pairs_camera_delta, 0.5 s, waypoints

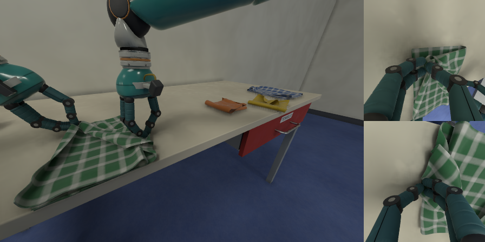R -98 24 312, -3 91 42, -70 28 -66, 0, tips 0 -9 147, 12 5 147, -12 6 147. L -296 5 316, 40 68 61, 76 -62 20, 0, tips 0 11 146, 12 -5 147, -12 -3 147. Base. Head 0 26. Camera 975, 0 -90 -44

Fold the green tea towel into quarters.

R: position x=-1 y=-18 z=-13 rotation rx=+0.4 ry=+0.2 rz=-0.5 thumb thumb_x=+0 thumb_y=+13 thumb_z=-6 index index_x=+0 index_y=-8 index_z=-4 middle middle_x=+0 middle_y=-9 middle_z=-4 | L: position x=+0 y=+0 z=+0 thumb thumb_x=+0 thumb_y=-13 thumb_z=-6 index index_x=+0 index_y=+8 index_z=-3 middle middle_x=+0 middle_y=+9 middle_z=-4 | base forward=+0 left=+0 turn_left=+0.0
